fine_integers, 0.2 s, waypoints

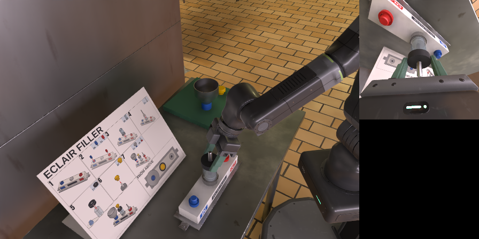R 532 14 991, 39 4 -92, -11 99 0, 55. Camera 625 575 1668, -2 -74 -67, -99 8 -7
53186,1438,99141,-1568,27321,311,5464

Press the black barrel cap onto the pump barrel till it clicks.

53430,1481,97426,-1570,27361,290,4531
